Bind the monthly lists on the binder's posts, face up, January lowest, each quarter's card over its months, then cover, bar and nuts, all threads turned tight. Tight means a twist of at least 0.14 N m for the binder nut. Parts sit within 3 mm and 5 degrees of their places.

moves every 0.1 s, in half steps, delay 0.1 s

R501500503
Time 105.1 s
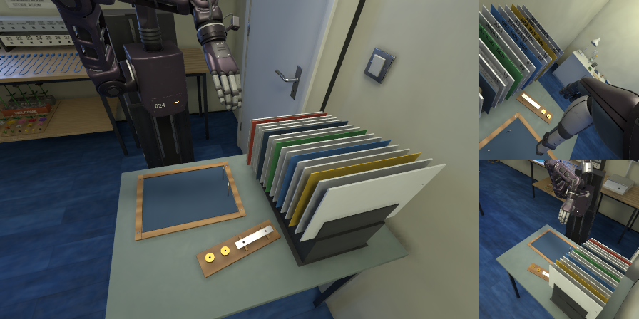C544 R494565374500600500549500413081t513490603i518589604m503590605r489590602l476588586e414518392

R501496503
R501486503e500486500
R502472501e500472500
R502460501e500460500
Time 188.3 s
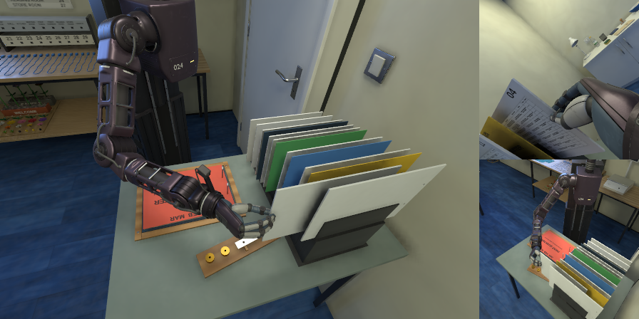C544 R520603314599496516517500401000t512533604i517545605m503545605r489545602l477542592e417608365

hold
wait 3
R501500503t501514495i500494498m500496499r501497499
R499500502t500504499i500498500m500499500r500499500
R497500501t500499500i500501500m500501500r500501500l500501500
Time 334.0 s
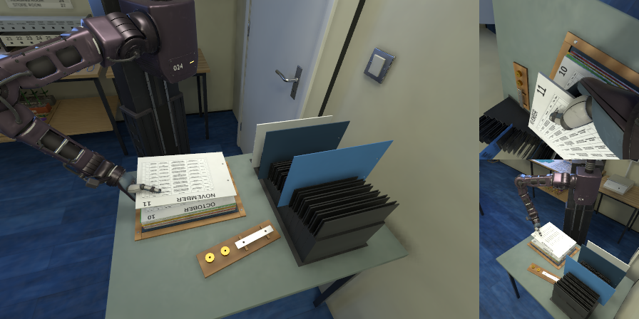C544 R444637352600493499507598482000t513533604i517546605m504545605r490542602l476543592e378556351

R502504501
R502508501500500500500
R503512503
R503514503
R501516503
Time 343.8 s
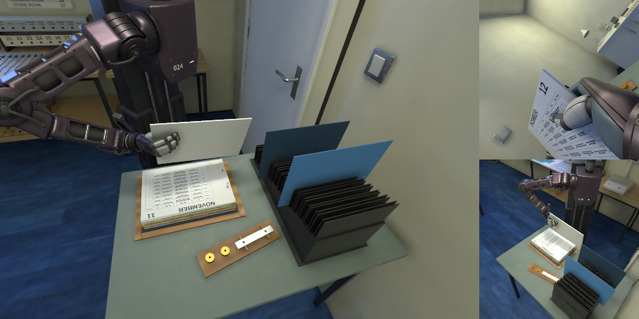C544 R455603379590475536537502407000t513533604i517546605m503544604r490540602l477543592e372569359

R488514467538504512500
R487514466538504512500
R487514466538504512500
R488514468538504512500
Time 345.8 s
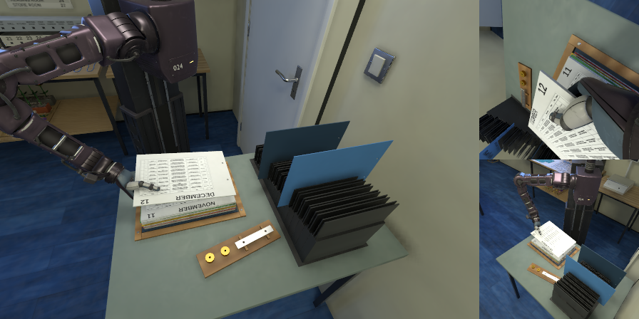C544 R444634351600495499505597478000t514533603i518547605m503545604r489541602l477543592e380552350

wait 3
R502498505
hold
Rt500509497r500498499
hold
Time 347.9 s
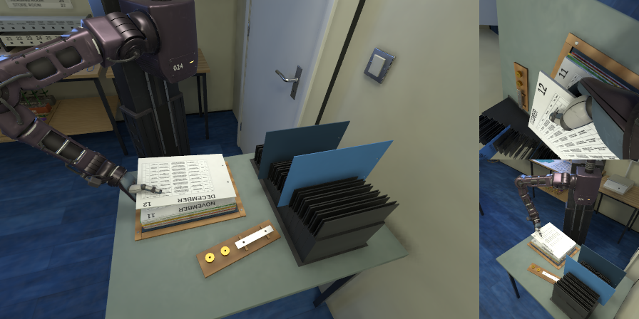C544 R445639352600494500505597478000t513533604i518547605m503545604r489541602l477542592e377557352

R503510503
hold
hold
hold
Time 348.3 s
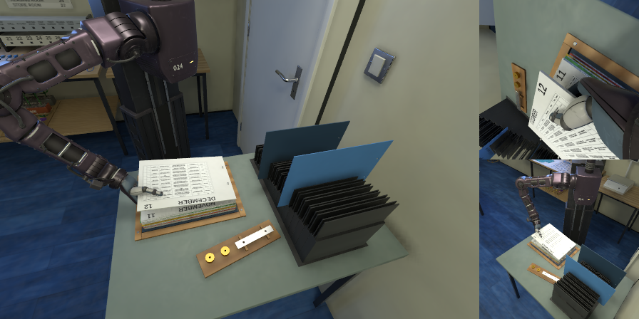C544 R445641352600495500505597477000t513533604i518547605m503545604r489541602l477542592e376560353

R486496496505500513500t500505499i500496499m500499500r501498499
R471492492510502526500t501500500i500499500m500499500r500499500
R457494488511502531500t500498500i500503500m500502500r500502500l500502500
R451498487510502528500t500497500i500505500m500504500r500504500l499505500
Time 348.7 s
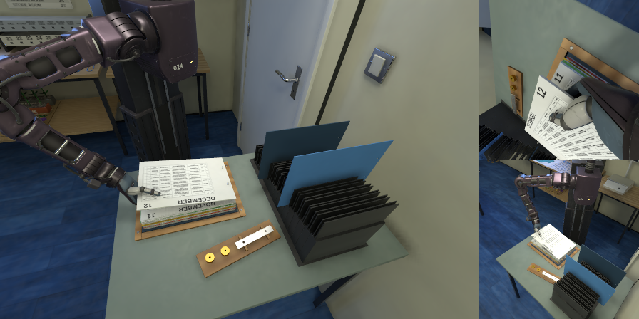C544 R442641351600503499497598480001t513532604i518546605m503545605r489542603l477543592e379554351

R447504486505500524500i500505500r500503499l500504500
R447506486499500522500t500499500m500503500l500503500
R447504486495500517500
R449500487495500511500
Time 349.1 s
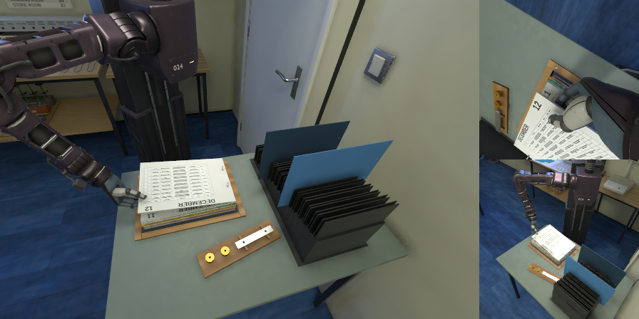C544 R431642348598521499479596484009t513529604i518551605m503549605r488547603l476547592e384545347

R457490488492498503500
R469478491486496496500t500499500m500501500r501502499l500504500
R486466496478496490500t500498500m500502500r501506500l500506500
R503454499471494487500l500506500
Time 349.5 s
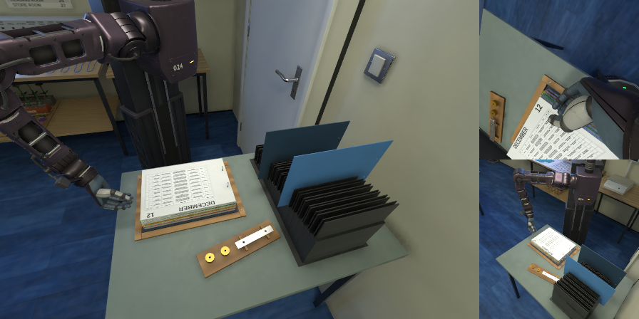C544 R422640345597524499476595478009t513529604i518551605m503550605r489547602l476548592e386542346

R522444499468492484500
R540438498468492484500i500501500l501502500
R561434496467492481500t499499500m500501500
R577430494467492481500
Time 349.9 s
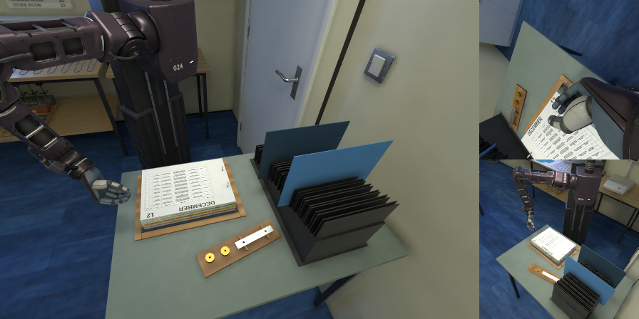C544 R426629345599514500487589457011t513527604i518552605m503551605r489553602l476554592e388538346

R584428493466490483500
R586428494466490483500
R586428492466492483500
R586428492467492481500
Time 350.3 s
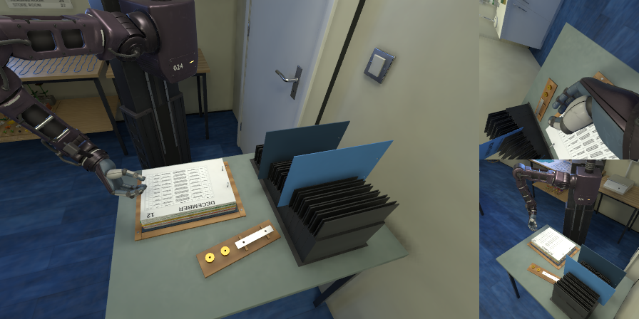C544 R442615343600503504500577437013t512527604i518552605m503552605r489553602l477554592e390533346

R586436492466492483500
R588450493466490483500e492522499
R593466492466490483500
R594482490467492481500
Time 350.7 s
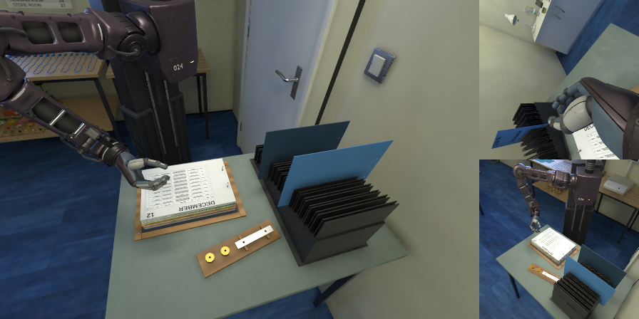C544 R460601342599493511513559420013t512527604i518552605m503552605r489553602l477554592e389533347

R596492489467492481500
R594498489466492483500
R594498489465492485500
R599500488465492485500
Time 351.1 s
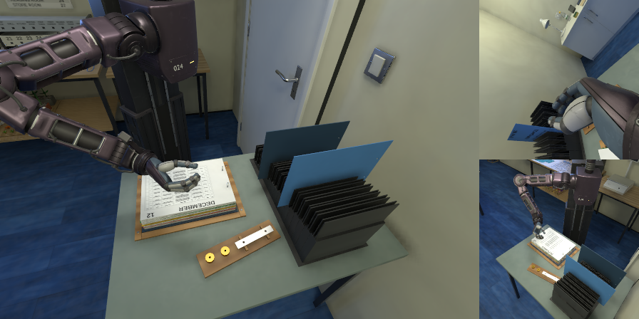C544 R479598339597484520525536410013t512527604i518552605m503552605r489553602l477554592e379559351

R602502492466492483500
R603504494468492484500
R604506502467492486500
R606510511467490486500
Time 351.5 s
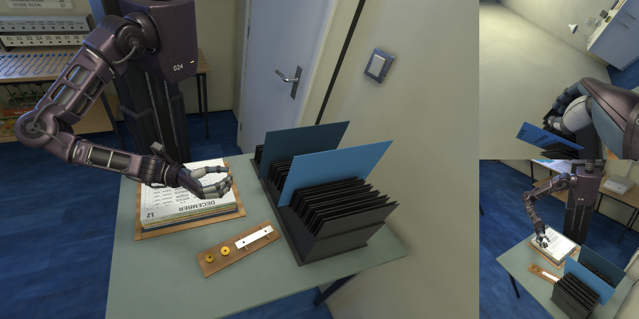C544 R498597337593478530533510406013t512527604i518552605m503552605r489553602l477554592e388590358

R609514521469490486500
R604516528471492487500
R569512521482494492500
hold
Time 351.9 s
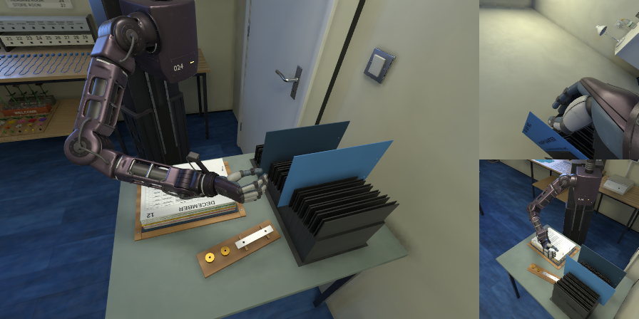C544 R520599340588476540538485409013t512527604i518552605m503552605r489553602l477554592e410600358

R502502505
hold
hold
hold
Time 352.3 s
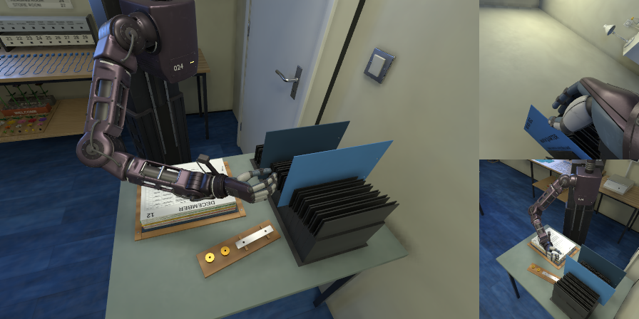C544 R523600342587476542539482410013t512527604i518552605m503552605r489553602l477554592e414601358

hold
R499500502
hold
hold
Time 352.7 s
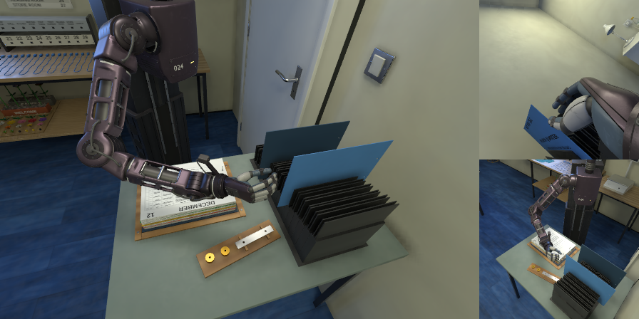C544 R523600342587476542539482410013t512527604i518552605m503552605r489553602l477554592e414601358

R501500503498500499500
hold
hold
R526498509
R552498516
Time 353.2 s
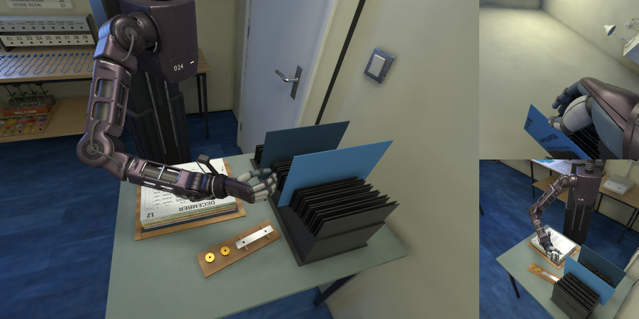C544 R523600342587476543539481410013t512527604i518552605m503552605r489553602l477554592e414601358

R566500520
R567500521
R568500523
R570500524
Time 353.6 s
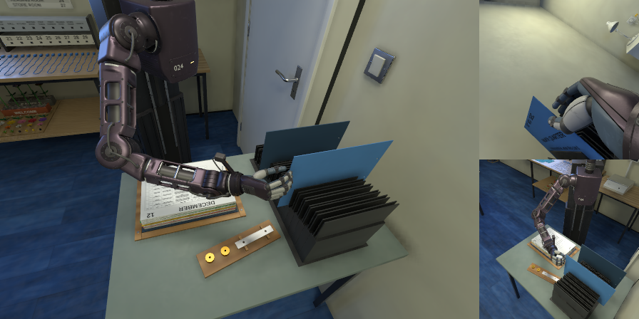C544 R535600345587476543539481410013t512527604i518552605m503552605r489553602l477554592e425604360

R574500526
R573498523
R547498516
hold
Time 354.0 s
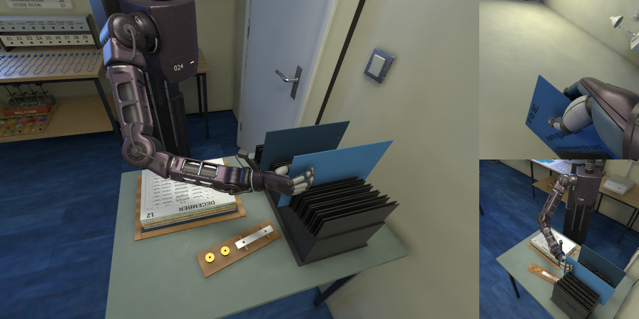C544 R550600349587476543539481410013t512527604i518552605m503552605r489553602l477554592e440605364

hold
hold
hold
hold
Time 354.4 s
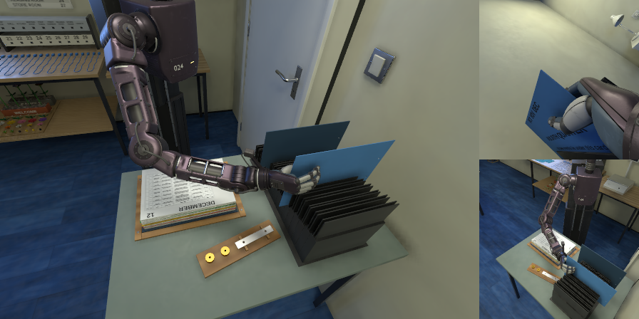C544 R552600350587476543539481410013t512527604i518552605m503552605r489553602l477554592e442605365

R501500503t500504500i500495500m500496500r500495500l500495500
R503500503
R503498503i500495500m500496500r500495500l500495500
R503498503t500503500i500494499m500496500r500495500l500495500
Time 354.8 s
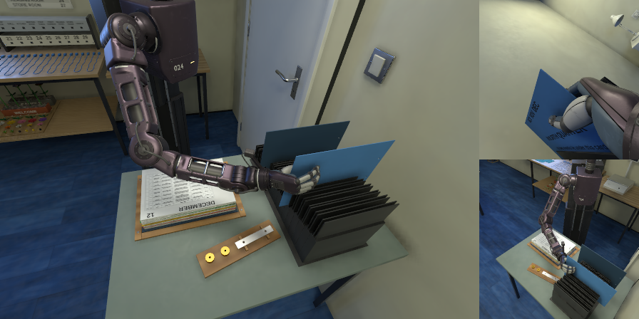C544 R552601350587476543539481410008t512529604i518549606m503550605r489549602l477551592e442605365

R503498503t500503500i500495500m500496500r500495500l500495500
R505498504t500498500m500496500r500495500l500495500
Ri500501500m500495500
R499498502t501505499i499497499m500500499r500497500l500497500
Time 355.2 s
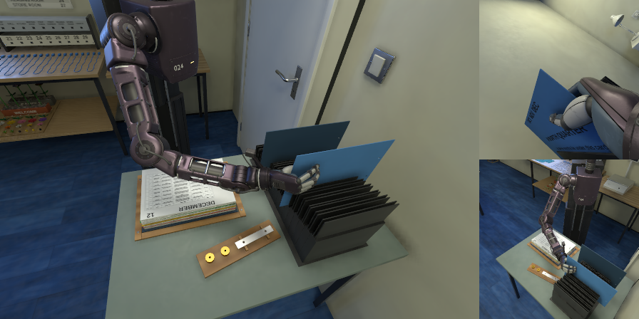C544 R553600350587476542539481410002t512531604i518545606m503545605r489543602l477545592e443605365

R470496494t501512497i499495498m500500499
R439492484500500500500t502515495i499492497m500500499e435498478
R418488478e418494473
R416486479t501512496i500490496m500497499r500498499l500499500e417490475
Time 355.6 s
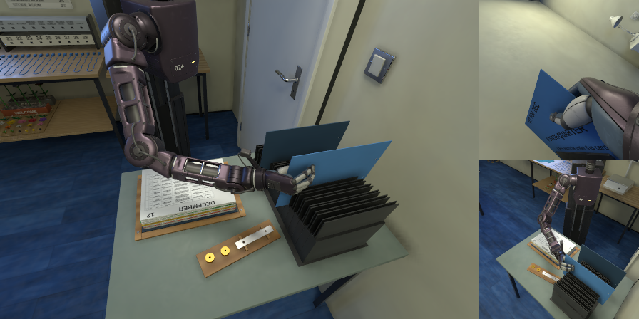C544 R547600348588477542539482410000t513534604i517545606m503544604r489541603l477542592e437605363

R416486479r501497498e418484478
R416488479e418478478
R410490476m501499499r501498499e416470477
R406492475e414462476
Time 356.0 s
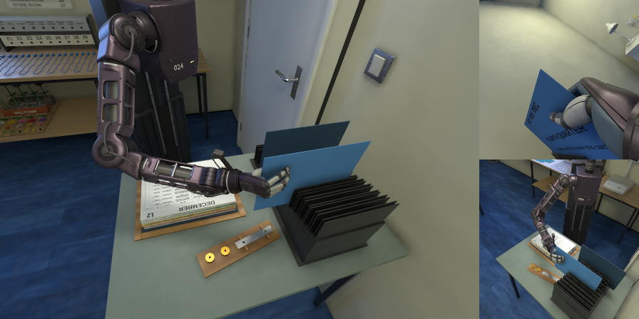C544 R530598343588477542538482410000t513533604i519545606m503543604r490540602l477541592e420602359

R399494471
R393496471
R388498471
R390500472
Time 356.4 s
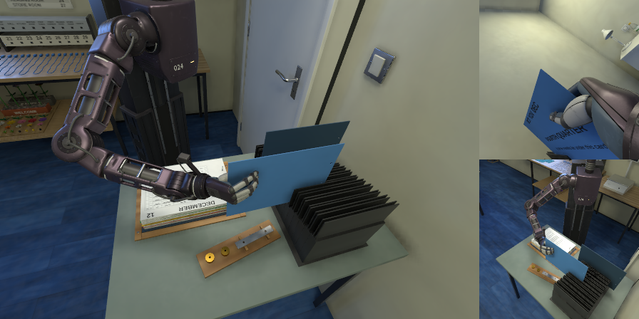C544 R509597337588477542538482410000t513533604i519545606m504543604r490540602l477541592e402593355

R389500469
R393498471
R399500476504500500500
R409504484510500502500
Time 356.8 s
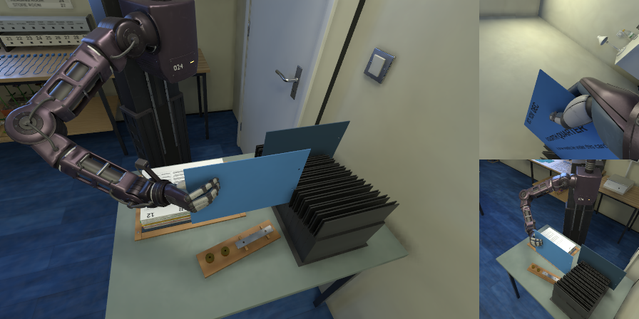C544 R486597331588477542539482410000t513533604i519544606m504543604r490540602l477541592e387579352

R429510498519502506500
R447514512527504507500
R460518522533504510500
R467520527536504511500
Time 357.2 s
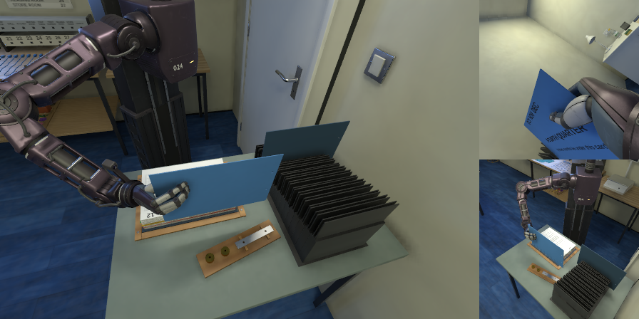C544 R471598329589475538538494408000t513533604i519545606m504543604r490540602l477541592e381566352

R470520528538504512500
R470520528538504512500
R470518528538504512500
R470518528538504512500
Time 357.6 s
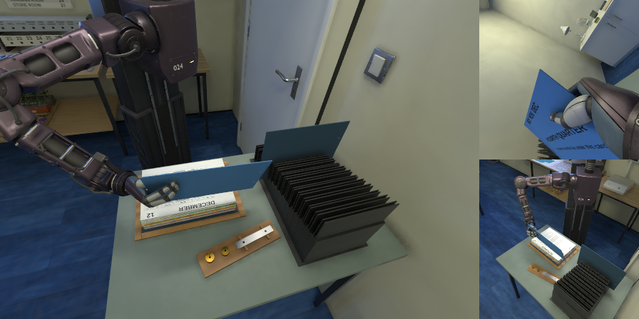C544 R464603334592475528534522409000t513533604i519544606m504543604r490540602l477541592e379557350

R472520529538504512500
R472520529536504511500
R471522527538502512500
R472526525538502512500
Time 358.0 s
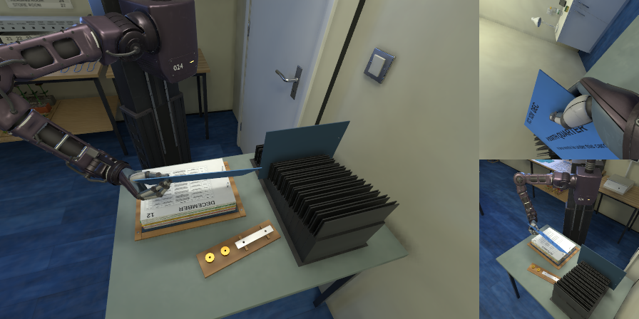C544 R458607340595476518528549417000t513533604i519544606m504544604r490541602l477541592e380549349

R474530526538504512500
R475534526538504512500
R476534525538504512500
R476536525538504512500
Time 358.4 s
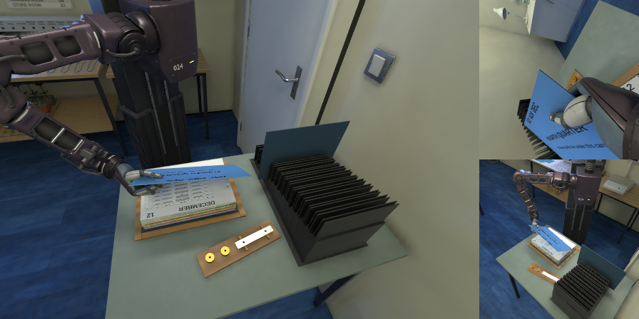C544 R452613344598481510521572433000t513533604i519544606m504544604r490541602l477541592e382545349

R476534525538504512500
R476536525538504512500
R480540522538504512500
R484544517538504512500t499512495m500499500r500499499
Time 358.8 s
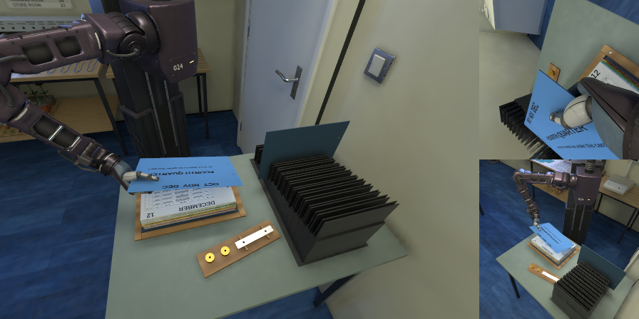C544 R446621349599488503512588455000t513534604i519544606m504544604r490541602l477541592e382544349

R489552510536502513500
R495556507532502512500
R498538504521502507500
R501514503
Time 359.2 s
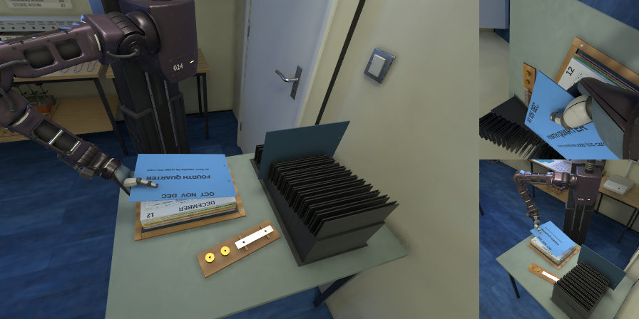C544 R444631351600496498504598478000t513534604i519545606m504544604r489542602l477541592e381548349

R504500502502500501500
hold
hold
R505508504504492502500
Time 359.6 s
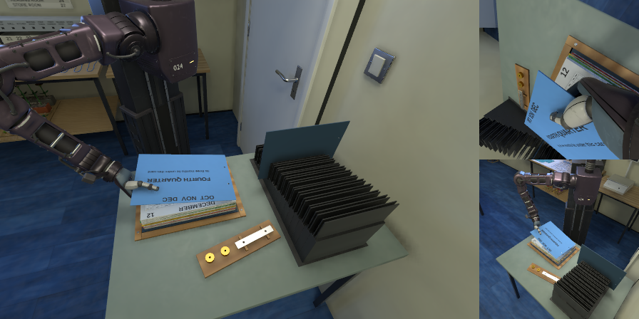C544 R444633351600497498502598482000t513534604i519545606m504544604r489542602l477541592e380549350

R506514507508486501500
R505512504
R503504503502496501500
hold
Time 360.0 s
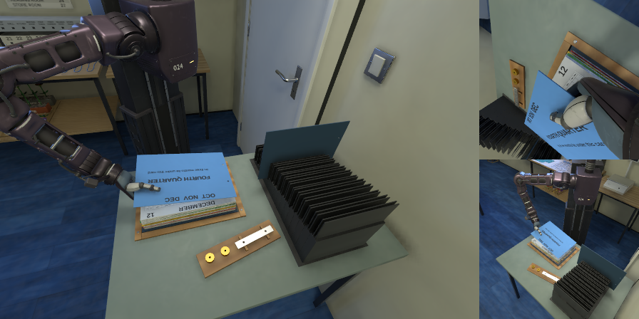C544 R444635352600498504503599486000t513534604i519545606m504544604r489542602l477541592e380551350

hold
hold
R502504501
R502508501
R502512501503500499500
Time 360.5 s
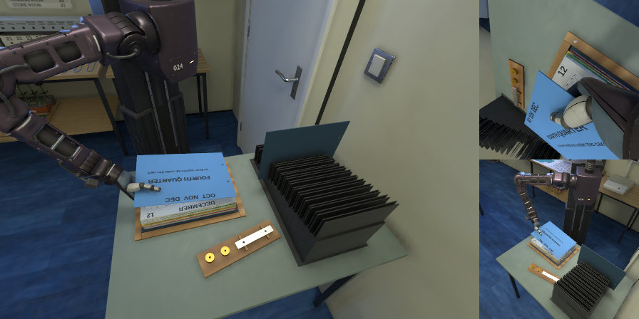C544 R444636352600498504502599486000t513534604i519545606m504544604r489542602l477541592e380551350

R502514501
R502518501
R501516503
R501510503
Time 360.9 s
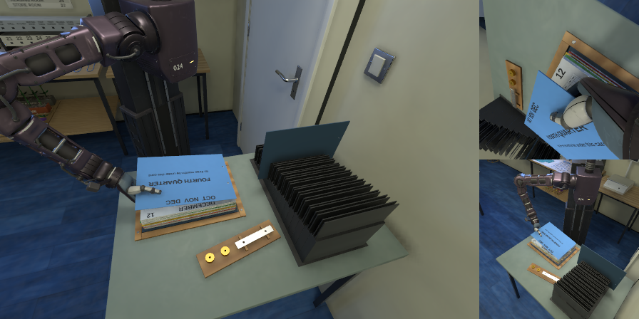C544 R444639352600498504503599487000t513534604i519545606m504544604r489542602l477541592e379554351

hold
hold
hold
R482496497502500512500t500506498i499495498r500499500
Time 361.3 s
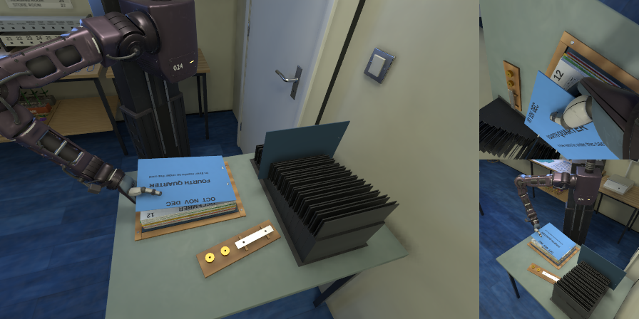C544 R444640352600498504503599487000t513534604i519545606m504544604r489542602l477541592e378556351

R461492490505500524500t499500500i500499500m500499500r500499500
R445496485504500530500t500498500i500502500m500502500r500502500l500502500
R440502483501500527500t501496500i500505500m500505500r500504499l499504500
R440506483499500523500t501495500i500509500m500507500r499510499l500511500
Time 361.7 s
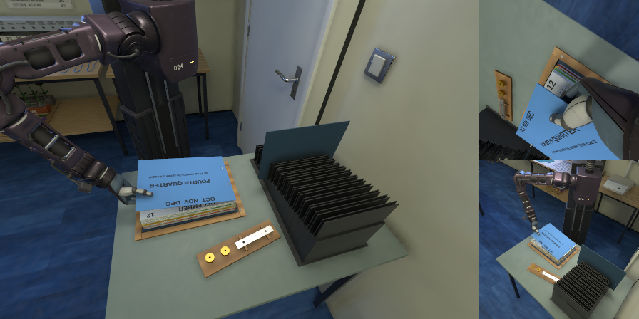C544 R436640350599513504487599489001t512531604i519545606m504545605r489543603l476542592e381548349

R442504483497500518500i500507500r500509500l500510500
R447500486493500512500i499503500
R455492487491500505500m500501500r501502500l501504500
R466480492486498496500
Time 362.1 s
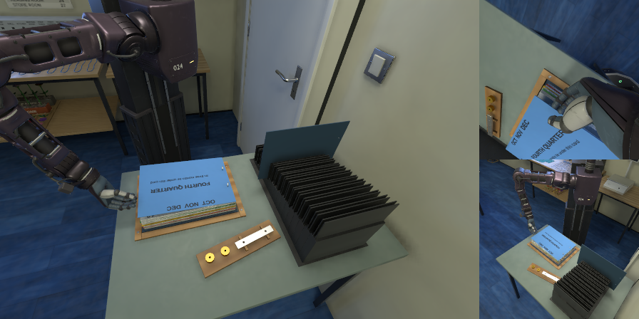C544 R424641346597524504477596486012t513527604i518553606m504551605r489553602l476553592e383542348

R483468495478496490500
R504462500470494485500
R524460504464492482500
R547464507464492482500
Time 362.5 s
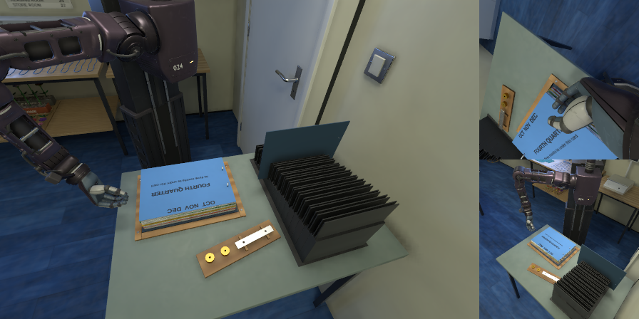C544 R422635345598517503485594469013t513527604i518552606m504552605r490553602l477554592e384540348

R565470506465492480500
R576474505465492480500
R582476507464492482500
R585476506462492481500
